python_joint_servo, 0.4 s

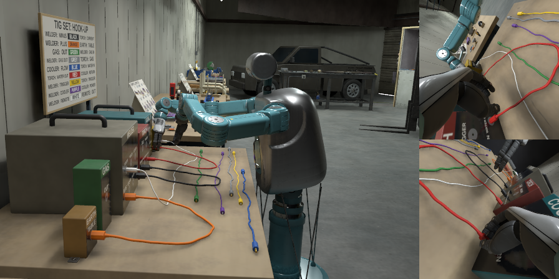R joints 91 27 -66 64 98 -73 -62, 650 -123 858, 16 0 -99, 0 100 0, 10, tips 16 33 124, 24 59 125, 6 58 125. L joints 99 42 -72 113 84 -65 -18, 528 82 932, 31 4 -95, -12 99 0, 29, tips 14 -25 124, 24 -69 126, 7 -69 125. Torso joints 173. Base. Camera 320 1857 1324, 3 -98 -21, -100 -4 3
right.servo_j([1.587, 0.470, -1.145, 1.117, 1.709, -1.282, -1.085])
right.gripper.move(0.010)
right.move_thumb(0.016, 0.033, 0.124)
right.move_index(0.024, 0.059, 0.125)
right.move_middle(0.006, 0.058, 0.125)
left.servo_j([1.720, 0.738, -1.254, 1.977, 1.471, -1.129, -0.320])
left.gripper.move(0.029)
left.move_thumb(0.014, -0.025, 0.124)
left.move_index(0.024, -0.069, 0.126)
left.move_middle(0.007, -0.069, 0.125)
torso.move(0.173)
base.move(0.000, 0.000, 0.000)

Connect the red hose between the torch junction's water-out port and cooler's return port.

right.servo_j([1.596, 0.439, -1.139, 1.039, 1.708, -1.286, -1.138])
right.gripper.move(0.000)
right.move_thumb(0.019, 0.059, 0.113)
right.move_index(0.022, 0.047, 0.121)
right.move_middle(0.005, 0.045, 0.119)
left.servo_j([1.719, 0.736, -1.254, 1.971, 1.472, -1.128, -0.323])
left.move_thumb(0.015, -0.025, 0.124)
